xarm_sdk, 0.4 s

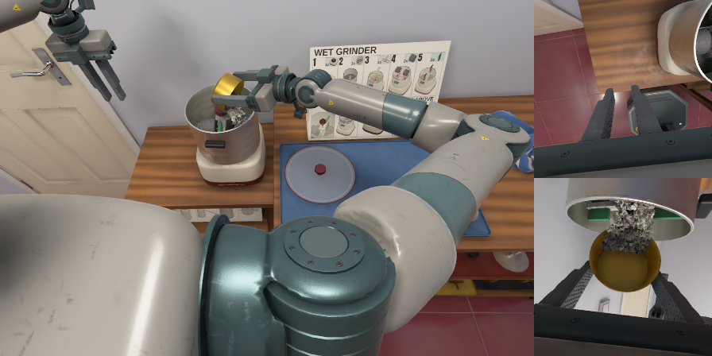R 651 -64 272, 44 85 -30, -89 46 0, 94. L 623 246 286, 0 0 -100, 0 -100 0, 29. Base. Camera 26 -210 767, 55 6 -83, 1 -100 -6
right.set_servo_cartesian([651.3, -63.7, 272.4, -179.6, 72.7, -116.9])
right.set_gripper_position(625)
left.set_servo_cartesian([622.9, 245.9, 285.9, 179.9, 0.1, 0.1])
left.set_gripper_position(190)
base.move(0.0, 0.0, 0.0)

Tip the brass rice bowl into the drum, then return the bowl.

right.set_servo_cartesian([643.4, -80.0, 268.7, -175.8, 86.8, -113.6])
right.set_gripper_position(560)
base.move(-0.1, 0.0, 0.0)
